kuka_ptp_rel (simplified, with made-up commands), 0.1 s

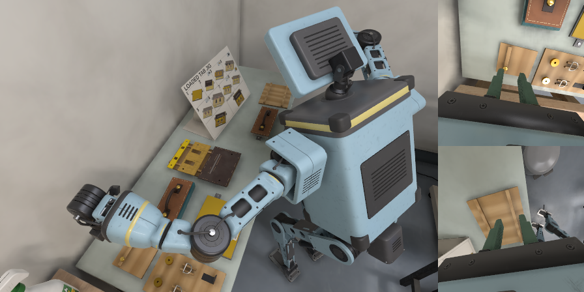R joints 139 43 -106 82 -77 89 -87, 588 -295 126, 0 0 -100, -83 -56 0, 32. L joints 113 107 -69 69 88 -104 -94, 223 781 140, 0 -2 -100, -83 -55 1, 28. Torso joints 348. Base. Camera -219 667 877, 58 -34 -74, -55 -83 -4

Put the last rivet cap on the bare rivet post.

L: PTP_REL {A1 -0.33, A2 -0.09, A3 -3.70, A4 -1.53, A5 1.68, A6 3.58, A7 -1.36}
